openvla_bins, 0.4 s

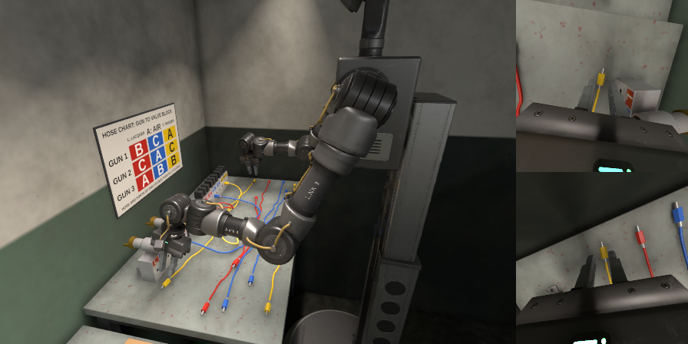R -26 2 1514, 13 76 63, 93 13 -35, 25. L -281 299 831, -22 94 26, -91 -30 29, 25. Base. Camera 1512, -2 -92 -39

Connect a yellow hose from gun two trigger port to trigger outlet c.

129 134 131 128 128 128 57 127 133 131 128 128 128 57 128 128 128
